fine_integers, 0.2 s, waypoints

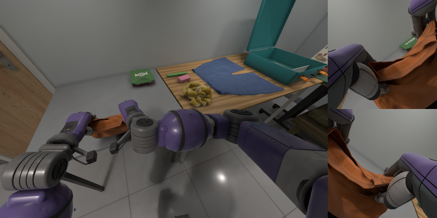R 494 75 921, 47 16 -87, 83 27 50, 3, tips 16 39 124, 24 57 125, 4 57 125, -13 52 122. L 471 200 920, 50 -1 -87, -87 1 -50, 3, tips 15 -40 123, 18 -59 126, 4 -57 125, -12 -52 121. Base. Head -11 47. Camera 174 -16 1283, 67 -14 -73, -20 -98 0
49374,7533,92069,16341,22441,5993,326,1648,3882,12368,2408,5682,12505,354,5736,12521,-1302,5245,12196,47112,20014,92041,-19181,19437,-5246,274,1465,-4012,12322,1831,-5866,12565,411,-5704,12521,-1230,-5151,12138,0,0,0,-1995,8208

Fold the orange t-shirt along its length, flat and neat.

50273,7707,94090,16989,23193,5049,0,1943,6889,10866,2023,3936,11731,427,4799,12091,-1284,5214,12157,48031,20286,94061,-19937,20118,-4422,0,1848,-6791,10964,1952,-3888,11754,465,-4709,12045,-1224,-5105,12120,-10,4,0,-1970,8206
